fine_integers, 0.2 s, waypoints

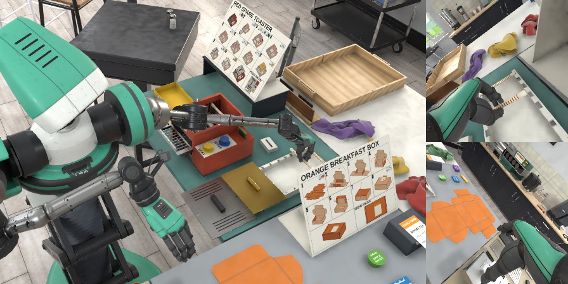R 482 87 370, 0 0 -100, 94 34 0, 96, tips 15 -12 123, 21 106 124, 4 106 125, -13 107 122, -28 104 102. L 259 822 65, 10 -2 -100, -5 -100 1, 6, tips 15 -36 124, 24 -56 126, 7 -57 125, -10 -43 56, -22 -42 51. Base. Camera 1061 -251 1320, -58 45 -68, 58 81 4
48177,8731,36981,-18089,-25685,-16,9600,1496,-1203,12307,2111,10563,12424,395,10632,12533,-1254,10667,12163,-2815,10435,10223,25924,82248,6463,31235,-741,1523,556,1453,-3591,12401,2368,-5592,12612,682,-5702,12532,-1000,-4290,5610,-2204,-4210,5085,0,0,0

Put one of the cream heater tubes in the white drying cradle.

48153,8723,36967,-18162,-25624,-16,9600,1492,-1200,12307,2112,10562,12425,393,10631,12533,-1256,10666,12164,-2816,10434,10224,26020,82200,5862,31265,-747,1575,0,1585,-4554,12061,2225,-4807,12292,634,-5185,12312,-1010,-4313,5605,-2170,-4211,5075,1,-14,-5
